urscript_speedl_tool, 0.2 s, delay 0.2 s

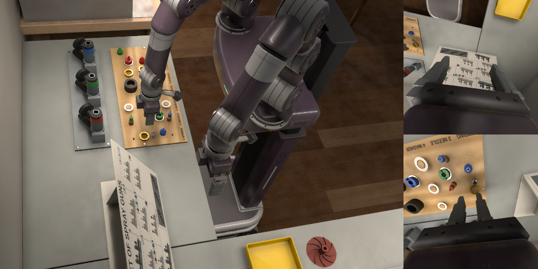R -5 1212 870, 0 100 0, 23 0 -97, 27. L 165 958 526, 0 100 0, 23 0 -97, 94. Base. Camera 1315, 12 82 56, 99 -15 0

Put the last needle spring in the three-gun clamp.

speedl(in_tool([0.012, 0.007, 0.078, 0.02, 0.00, 0.00]), a=5) # right
rq_move(182) # right
speedl(in_tool([0.000, 0.000, 0.000, 0.00, 0.00, 0.00]), a=5) # left
rq_move(0) # left
set_base([0.000, 0.000, 0.00])
